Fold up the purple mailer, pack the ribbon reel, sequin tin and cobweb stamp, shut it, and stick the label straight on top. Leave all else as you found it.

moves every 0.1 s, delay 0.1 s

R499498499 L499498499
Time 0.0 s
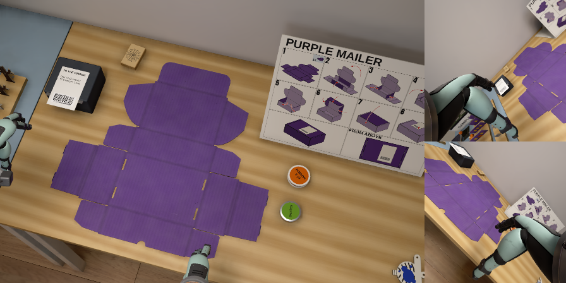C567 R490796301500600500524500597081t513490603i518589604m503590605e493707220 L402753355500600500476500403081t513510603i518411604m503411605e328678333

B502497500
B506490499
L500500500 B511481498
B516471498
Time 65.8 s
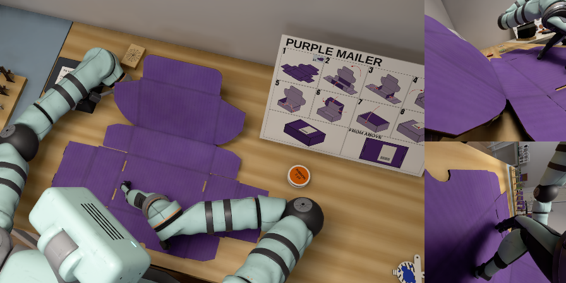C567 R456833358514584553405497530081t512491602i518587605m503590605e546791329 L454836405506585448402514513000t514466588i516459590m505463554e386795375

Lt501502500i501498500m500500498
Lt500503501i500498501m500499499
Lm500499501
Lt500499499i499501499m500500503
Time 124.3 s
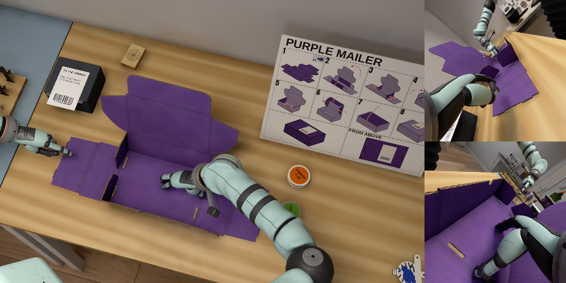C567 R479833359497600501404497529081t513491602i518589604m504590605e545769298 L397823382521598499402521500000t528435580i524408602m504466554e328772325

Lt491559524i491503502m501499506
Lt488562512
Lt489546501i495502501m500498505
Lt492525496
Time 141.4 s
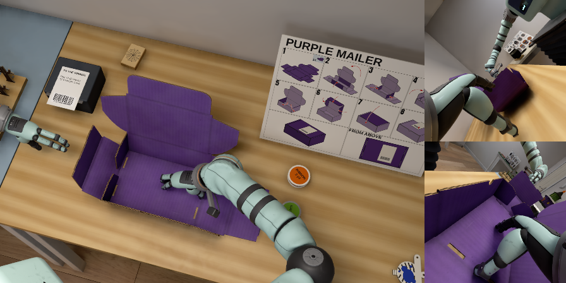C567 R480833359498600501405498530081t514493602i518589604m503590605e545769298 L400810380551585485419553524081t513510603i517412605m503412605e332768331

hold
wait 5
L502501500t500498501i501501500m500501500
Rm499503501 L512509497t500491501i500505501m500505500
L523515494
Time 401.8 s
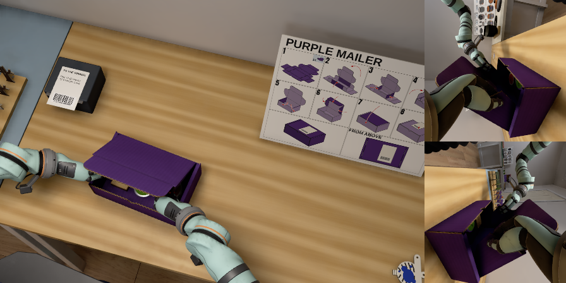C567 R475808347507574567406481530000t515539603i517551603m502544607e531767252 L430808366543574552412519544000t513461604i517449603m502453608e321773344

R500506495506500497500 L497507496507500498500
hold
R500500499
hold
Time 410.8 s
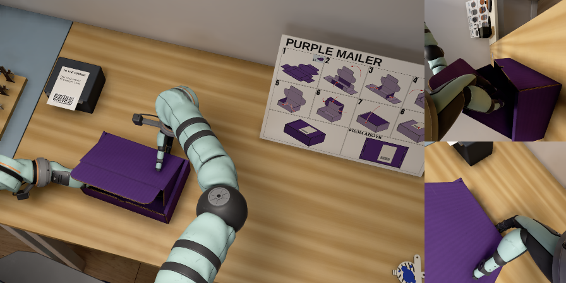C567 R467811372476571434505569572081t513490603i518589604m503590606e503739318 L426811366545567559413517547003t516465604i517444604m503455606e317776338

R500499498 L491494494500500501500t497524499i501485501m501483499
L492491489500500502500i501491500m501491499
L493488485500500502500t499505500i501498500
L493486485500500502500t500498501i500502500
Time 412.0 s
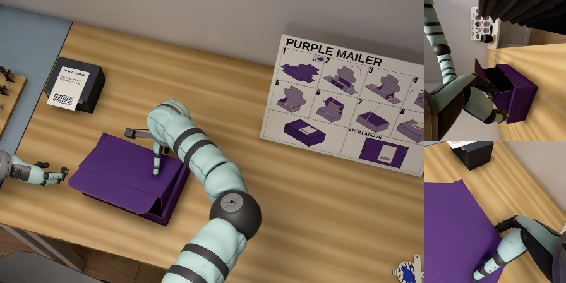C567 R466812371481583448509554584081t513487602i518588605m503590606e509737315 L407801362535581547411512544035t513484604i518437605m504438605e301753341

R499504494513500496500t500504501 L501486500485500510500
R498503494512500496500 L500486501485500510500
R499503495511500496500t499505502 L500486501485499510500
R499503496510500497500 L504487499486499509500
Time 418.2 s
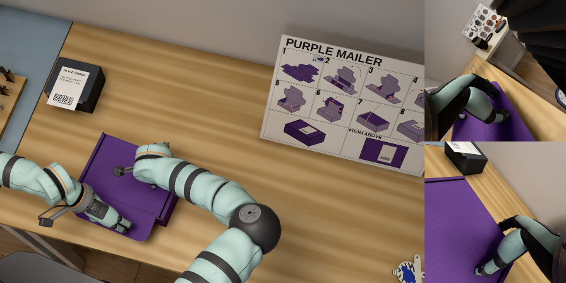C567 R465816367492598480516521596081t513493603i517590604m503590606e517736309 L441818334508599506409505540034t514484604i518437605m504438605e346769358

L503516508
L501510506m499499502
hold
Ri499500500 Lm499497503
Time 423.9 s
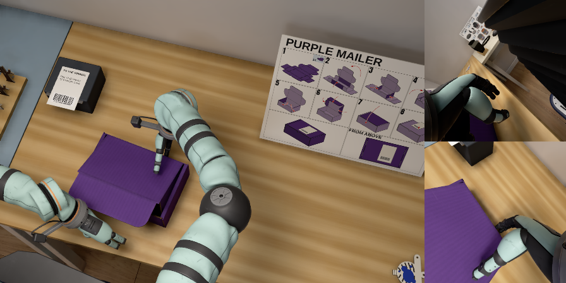C567 R467811371475571435506569572081t513489603i518589604m503590606e504738318 L437819325507600504409505540035t513484604i518437605m503437606e344772356

R499499496500502500500 L498466500486501506500
L499462501483501506500
L500465503484501506500e506475516
L503479509490501504500
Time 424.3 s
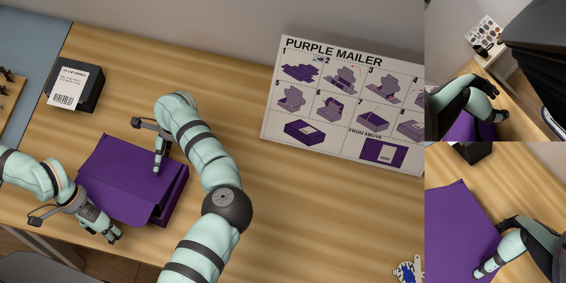C567 R467811370473571435508569572081t513489603i518589604m503590606e505738317 L436804325498598481409506540035t513484604i518437605m503437606e347760364

L506494515
L507504514501500500500
L506509512503500499500
L504512511505500498500
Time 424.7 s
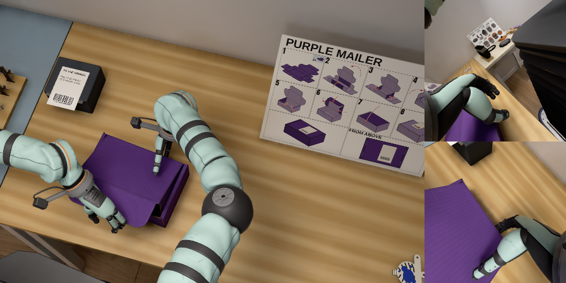C567 R467811370473571435508569572081t513489603i518590603m503590606e505738317 L439804331497598480409506541035t513484604i518437605m504437606e348759365

L504514511506500497500
Ri501495501m501497500 L505515512508499497500m499501499
Ri501493502 L505513513510499496500
Ri501491503m501496500 L505509514512499495500
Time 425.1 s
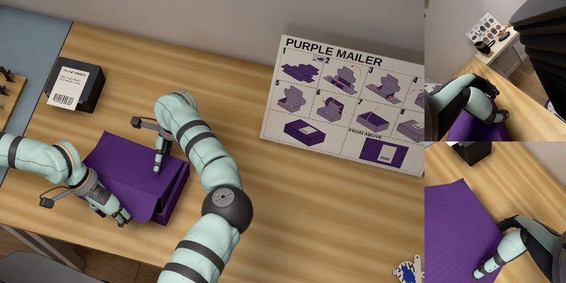C567 R467811370474572436508568573081t513489603i518592602m503592605e505737317 L441811336501599490409506542035t513484604i518437605m505437605e349762363

Ri500490503m500496500 L506504514514499494500m498501500
Ri500489503 L505502513516499494500
Ri500488503m500497501 L504502510517499494500m498501500
Ri500487503m500499501 L504501508517499493500m498501500
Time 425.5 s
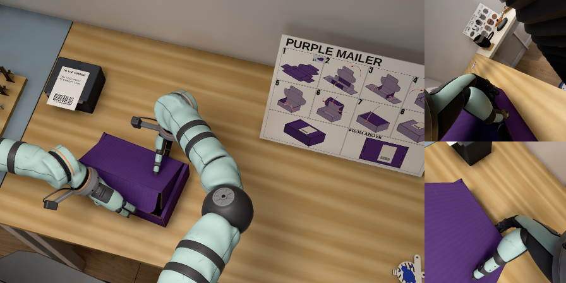C567 R467811370473572435508568572081t513488603i518588604m504588605e505738317 L443813343510599512410504543035t513484604i518437605m504437605e348765362

Ri499487503m500501500 L503500506516499493500
Rt500503501m500502500 L502499503510500496500
hold
Rt500505501 L500499500
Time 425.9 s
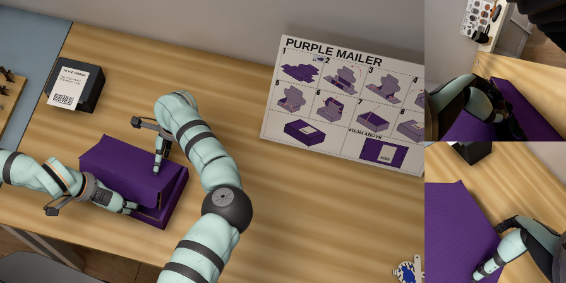C567 R467811370473571435508569572081t513487602i517582606m504589605e505738317 L445814346518594530410503543034t513484604i518437605m503438605e346769358

Rt500505501
hold
Rt500504502
Ri501493501 Lm500500501
hold
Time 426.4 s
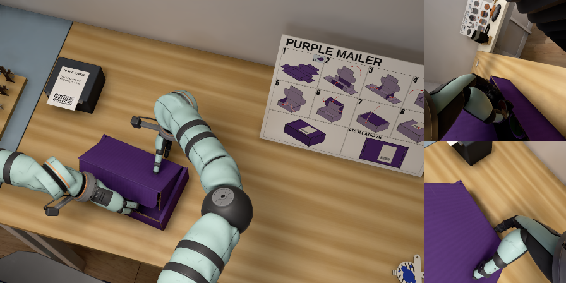C567 R467811370473571435508569572081t513489603i517581606m504590605e505738317 L445814346518594530410503543034t513484604i518437605m503438605e346769358

Lm500499500
hold
hold
hold
hold
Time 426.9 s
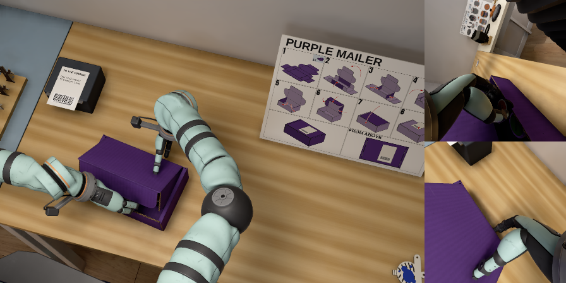C567 R467811370473571435508569572081t513490603i518580606m504590605e505738317 L445814346518594530410503543035t513484604i518437605m503437605e346769358

Ri500495501
hold
Rt500503500
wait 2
Ri500496501
Rt500503501
hold
Rt501503501i500497500
Rt501504500 Lm500501500
Rt501503500i500498500
hold
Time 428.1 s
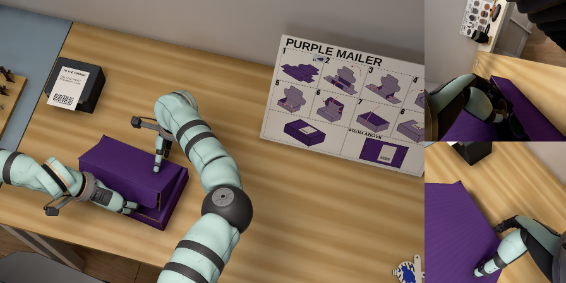C567 R467811370473571435508569572080t513492603i518580606m504590605e505738317 L445814346518594530410503543035t513484604i518437605m504437605e346769358

Ri500498500
hold
hold
L500499499
Ri500497501 Lm499500500
Ri500496501 Lm499499501
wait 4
Lm499500499
hold
Ri500497500
hold
hold
R499500495503500499500i500496501 L499498498
R498500492506501498500 L498499496
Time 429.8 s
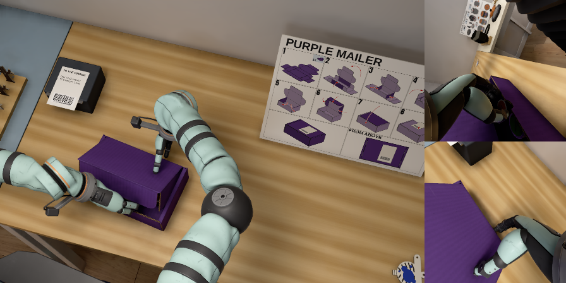C567 R467811370473571435507569572079t513493603i517580606m504590605e505738317 L445814346518594530410503543035t513484604i518437605m503437605e346769358

R498501491507501497500 L499498496500501499500
R498502491507501497500 L499497496
R497503492507501497500t499504500i500506499 L499497497
R498504494507500497500i500511498e506495497 Lm499499500
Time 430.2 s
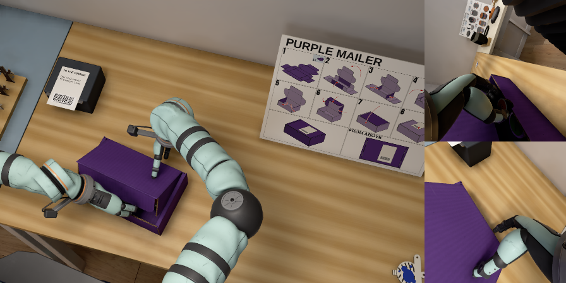C567 R466811368476578442511561578080t514490603i517577607m504590605e510735314 L444814344518594530411503545034t513484604i518437605m504438605e345770358

R499503496507500498500t499504501i500511498
R499502497507501498500
R498502496507500497500 L500498499500500500500
R499502496507500497500 L500498498
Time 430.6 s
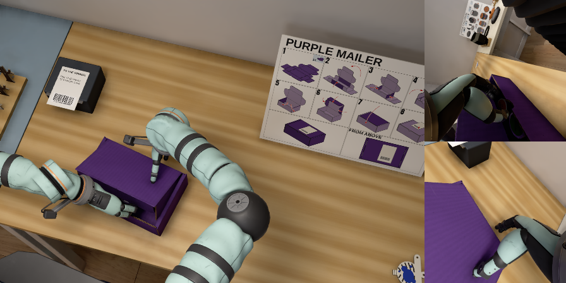C567 R466812367478583449513555583081t513491603i517588605m504590605e512733314 L444814344518594529410504544035t513484604i518437605m503437605e345770358

R499502496507500497500 L500498498
R499501496507500497500t499503500 L500498498
R499502497507500497500 L499498498
R499502497507500497500t498503500 L499498497
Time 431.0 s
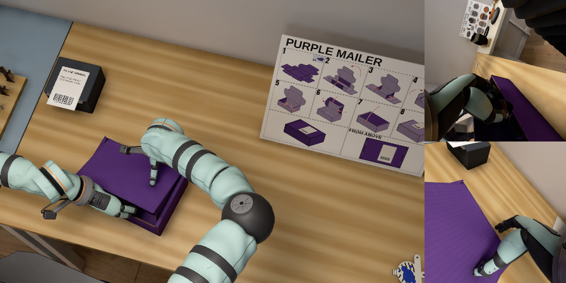C567 R465813366482589458516545588081t513492603i517588605m504590605e514732312 L444814344518594529411503545035t513484604i518437605m503437605e345770358

R499502496506500497500 L499498497
R499503497506500498500 L499497497
R499503497506500498500 L497496494
R499502497506500498500 L496495490
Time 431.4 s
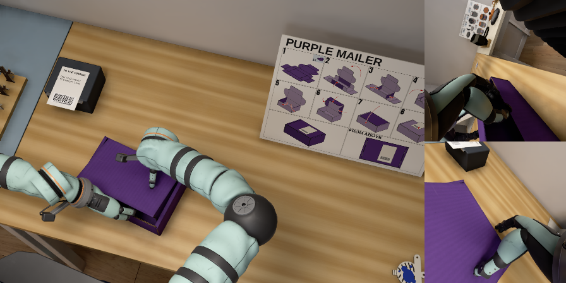C567 R465814365485593465517537591081t513493603i517588605m504590605e515731311 L443814342518594529411503545035t513484604i518437605m504437605e344770357

R499502497505500498500 L495495488
R499502497504500498500 L493494489499499500500
R500501498505500498500 L481490497495497500500
R500501498505500498500t500501501 L469486508492494499500m501500500
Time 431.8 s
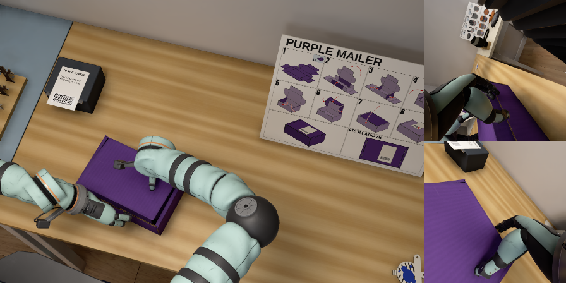C567 R465815365488595471518531593081t512494603i517588605m504590605e516732311 L440812338518594528410504543035t513484604i518437605m503437605e340770356

R499501498505500498500 L464484513491493499500
R499502497506500498500 L464484513490493500500e460475497
R499502497506500498500 L464483513490493500500
R499502497506500497500t501501500 L465483513490493499500
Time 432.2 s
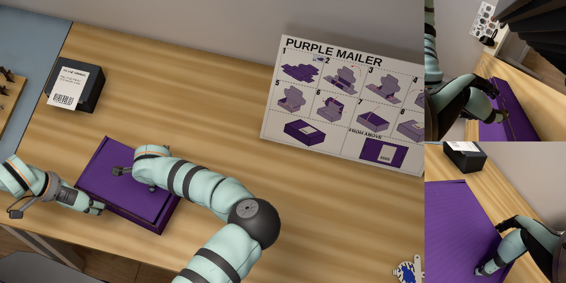C567 R465816365490597478519524595081t512494603i517588605m504590605e516733310 L426806343517597518407510534035t513484604i518437605m504437605e326762356

R500502497505500498500 L465484514491493499500
R500501498505500499500 L464485514490493500500
R500501498505500498500 L464485513490493500500
R500501498504500498500 L467485512491494500500
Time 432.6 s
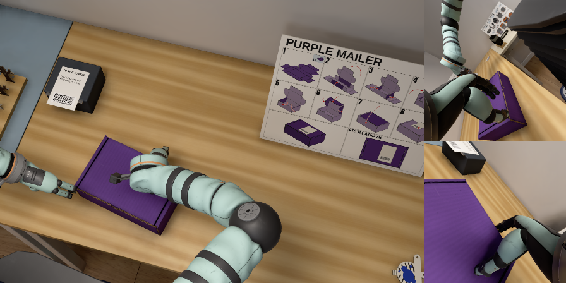C567 R465817364493599485519516597081t513494603i517588605m504590605e517735309 L410799348517598505404515522035t513484604i518437605m504437605e309746352

R499501498504500498500t501501500 L481490507494496500500
R500501498504500499500 L495496502
R501502498503500499500 L500499500
R501501499
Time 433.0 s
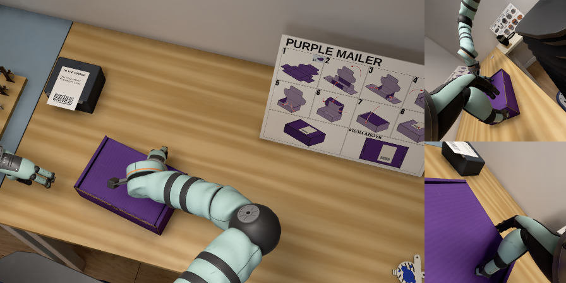C567 R464817364496599490519510598081t512494603i517588605m504590605e517736309 L400795352517598497403518514035t513484604i518437605m504437605e302735348

R501493500500500501500t502501500e500492502
R502482502498500502500e502483502
R502475503497500501500t501498501
R501475502497500501500t499496501
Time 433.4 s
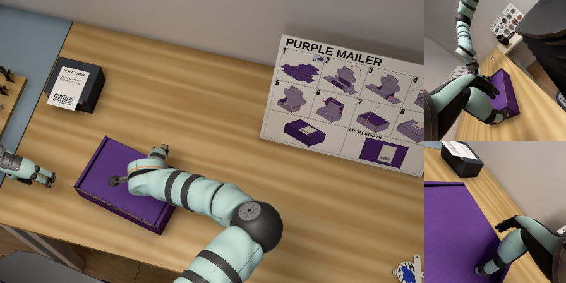C567 R465814365495599489519512597081t514495603i517588605m504590605e517732309 L401795352517599497403517514035t513484604i518437605m504437605e302735348

R501484501498500501500t499496500
Rt499497499
hold
hold
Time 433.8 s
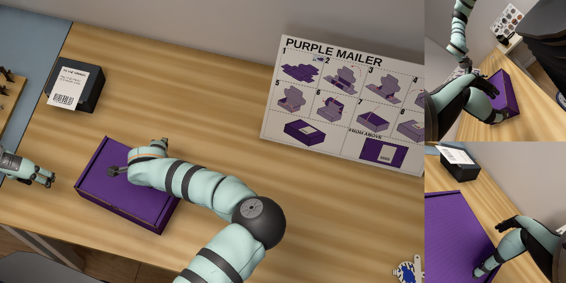C567 R465807366494599486519515597081t513490603i517588605m504590605e518727309 L400795352517599497403517514035t513484604i518437605m504437605e302735348

hold
hold
L501498498
R501499499
L501499499
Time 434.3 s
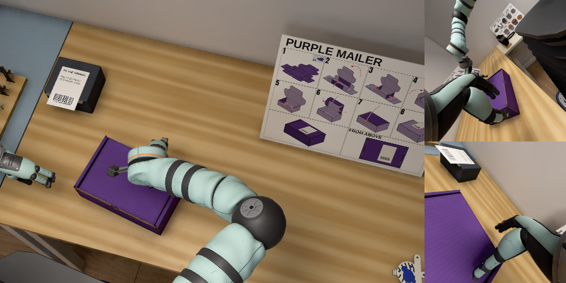C567 R465807366494599486519515597081t513489603i517588605m504590605e518727309 L401795352517599497403517514035t513484604i518437605m504437605e302735348

L501499499
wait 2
B492500500
B477500500
B463500499
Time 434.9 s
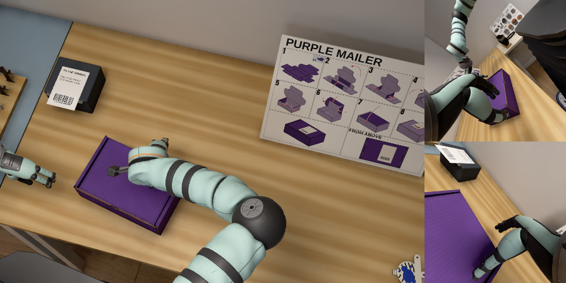C567 R465808366494599485519516597081t513489603i517588605m504590605e517728308 L401795352517599497403517514035t513484604i518437605m504437605e302736347

B452500499
B446500500
B447500500
B453500499
